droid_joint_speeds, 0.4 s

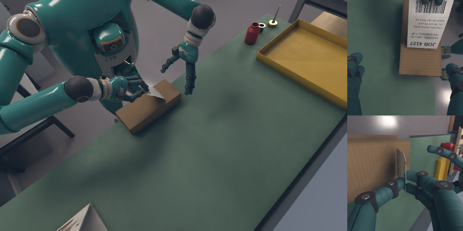R joints 56 71 -41 127 101 -50 -25, 384 -71 148, 10 76 -64, 3 64 77, 0, tips 0 -7 145, 12 7 146, -12 5 146. L joints 60 38 -25 107 86 -97 60, 435 50 136, -5 -54 -84, -100 10 0, 126, tips 0 75 145, 12 -74 147, -12 -74 147. Torso joints 474. Base. Camera 812 -307 716, -40 35 -85, 72 69 -6

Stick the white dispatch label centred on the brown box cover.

[-0.23, 0.09, 0.03, -0.02, 0.06, 0.07, -0.26, 1.00, 0.000, 0.000, 0.000, 0.000, 0.000, 0.000, 0.000, 0.000, 0.000, 0.00, 0.00, 0.00, 0.00, 0.00, 0.00, 0.00, 0.00, 0.000, 0.000, 0.000, 0.000, 0.000, 0.000, 0.000, 0.000, 0.000, 0.000, 0.000, 0.000, 0.000]
